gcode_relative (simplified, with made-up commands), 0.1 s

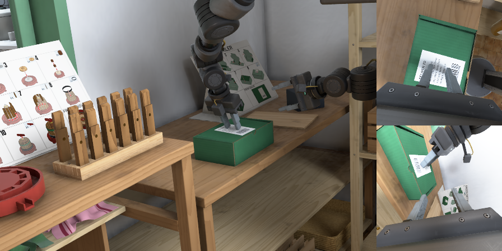R 407 -103 906, 95 -1 -31, 30 -1 95, 60. L 546 -27 824, 1 -42 -91, -100 0 -1, 32. Base. Camera -420 1337 1331, 62 -73 -28, -78 -62 -10

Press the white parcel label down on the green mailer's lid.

T2 G91 G1 X-0.2 Y0.0 Z5.9 A0.0 B0.0 C0.0 S32.0
